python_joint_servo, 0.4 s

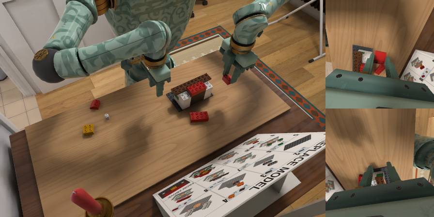R joints 96 46 -74 122 -135 129 119, 438 -195 901, 0 1 -100, -100 -2 0, 39. L joints 114 20 -93 91 133 -108 15, 528 44 922, 1 0 -100, 100 -1 1, 30. Torso joints 199. Base. Camera 867 -408 1470, -50 28 -82, 48 87 0
right.servo_j([1.680, 0.794, -1.283, 2.130, -2.364, 2.243, 2.074])
right.gripper.move(0.039)
left.servo_j([1.988, 0.352, -1.628, 1.584, 2.329, -1.890, 0.256])
left.gripper.move(0.030)
torso.move(0.199)
base.move(0.000, 0.000, 0.000)

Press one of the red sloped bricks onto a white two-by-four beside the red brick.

right.servo_j([1.682, 0.790, -1.287, 2.126, -2.366, 2.246, 2.073])
left.servo_j([1.998, 0.254, -1.645, 1.654, 2.311, -1.824, 0.394])
left.gripper.move(0.000)
